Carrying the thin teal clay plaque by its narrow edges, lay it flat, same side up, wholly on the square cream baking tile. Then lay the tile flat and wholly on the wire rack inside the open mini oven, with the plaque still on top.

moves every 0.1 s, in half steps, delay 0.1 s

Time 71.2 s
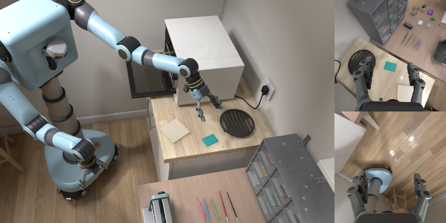C551 R433790387500600500444500417104e370757429 L561737440551574456426512434082e467709509

R498548500e500544500 L500540500e502548498
R498546502500500502500e500544500 L500540502e502548498
R496548504e500544502 L498542502e500550498
R498546502502500502500e500542500 L498538500e500548498
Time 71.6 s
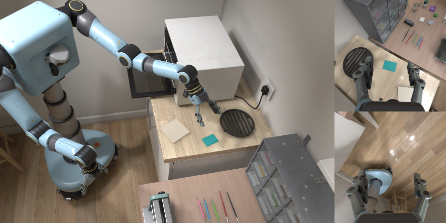C551 R433800387499600500444500417104e370767429 L561747440551574456426512434082e467720509

R496548502e500544500 L500538500e502546498
R496548502e500544500 L500540500e502548498
R496550502500500502500e500544502 L500540500e502548498
R498548502e502544500 L498538500e502548498
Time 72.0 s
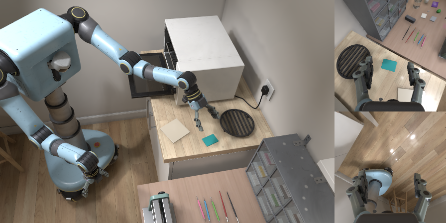C551 R432811387497600501444500417104e370777429 L561755440551574456426512434082e468730509

R498546502502500502500e500544500 L498538500e502548498
R496548502502500502500e500544500 L500540500e502548498
R496550502502500502500e498544500 L500538502e502548498
R496548504502500502500e500544500 L500536502e502548498
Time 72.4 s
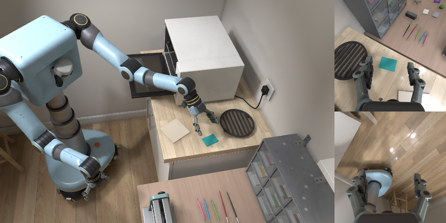C551 R432823388495600503444500417104e370786429 L561765440551574456426512434082e468741508

R496550504502500502500e500544502 L500538500e502550498
R496552504e500546502 L498540500e502550498
R494550504502500502500e498546502 L498538500e502550498
R494544502e500544500 L500532500e504548496
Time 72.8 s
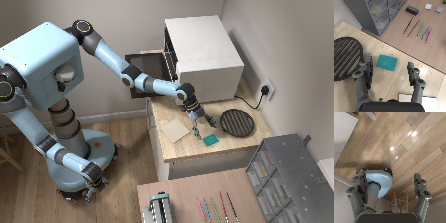C551 R431835389494600504444500417104e370796429 L561774440551574456426512434082e469752508

R496538502500500502500e502544498 L500526500e504546496
R498528502500500502500e504534500 L500518500e504536496
R498518502502500502500e502520500 L500510502e502522498
R498510502 L498502502
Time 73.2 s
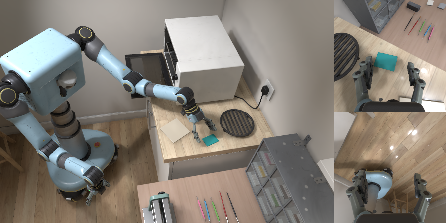C551 R430840389493600505444500417104e370804429 L561777440551574456426512434082e470760508

hold
R500502500
hold
hold
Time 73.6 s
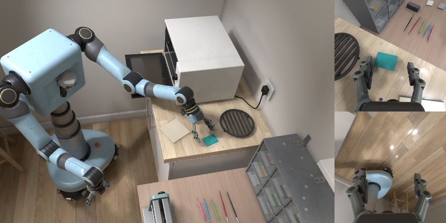C551 R430840389492600505444500417104e370803429 L561777440551574456426512434082e469760508

hold
L510504498500502498500
L520508498498506496500
L528510499496508496500
L530514497496508498500
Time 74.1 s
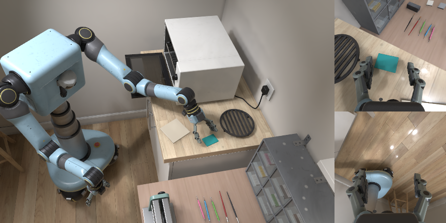C551 R430840389492600505444500417104e370804429 L564779439551573454424512436082e471757508

L520518494498504498500
L508518496
L502514496
L502508498
